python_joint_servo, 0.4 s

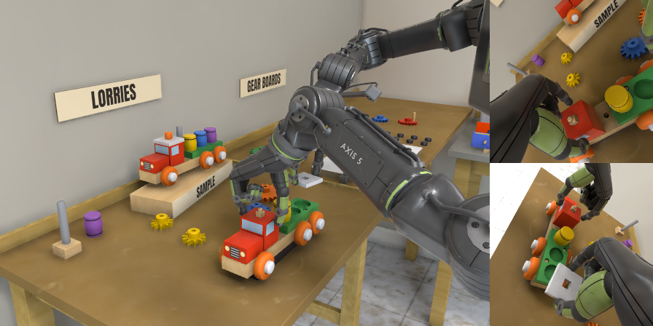R joints 66 49 -84 122 52 -55 31, 411 -89 911, 0 0 -100, 68 74 0, 32, tips 16 13 124, 15 75 125, 6 45 62, -10 43 56, -22 42 51. L joints 42 29 -50 106 37 -76 25, 493 70 900, -1 0 -100, -86 50 1, 38, tips 15 -10 124, 15 -82 125, 7 -44 70, -10 -40 62, -22 -40 57. Torso joints 455. Base. Camera 463 780 1244, 7 -94 -34, -100 -8 1
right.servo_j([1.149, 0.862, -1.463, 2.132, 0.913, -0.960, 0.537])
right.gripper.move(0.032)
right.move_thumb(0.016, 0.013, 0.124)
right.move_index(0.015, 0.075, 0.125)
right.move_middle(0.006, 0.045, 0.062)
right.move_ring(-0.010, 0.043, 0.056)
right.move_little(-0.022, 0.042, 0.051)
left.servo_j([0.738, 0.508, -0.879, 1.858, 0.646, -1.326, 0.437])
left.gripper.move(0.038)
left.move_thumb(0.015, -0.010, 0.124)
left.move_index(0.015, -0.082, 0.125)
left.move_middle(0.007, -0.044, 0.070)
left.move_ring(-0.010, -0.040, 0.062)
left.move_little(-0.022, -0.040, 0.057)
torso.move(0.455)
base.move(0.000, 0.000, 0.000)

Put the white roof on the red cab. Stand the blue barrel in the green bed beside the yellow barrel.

right.servo_j([1.272, 0.553, -1.430, 1.878, 1.080, -1.030, 0.418])
right.gripper.move(0.017)
right.move_thumb(0.015, 0.025, 0.123)
right.move_index(0.016, 0.064, 0.123)
right.move_little(-0.021, 0.042, 0.051)
left.servo_j([0.782, 0.650, -0.782, 2.016, 0.749, -1.454, 0.531])
left.gripper.move(0.037)
left.move_thumb(0.015, -0.011, 0.124)
left.move_middle(0.007, -0.043, 0.074)
left.move_ring(-0.010, -0.040, 0.065)
left.move_little(-0.022, -0.040, 0.059)
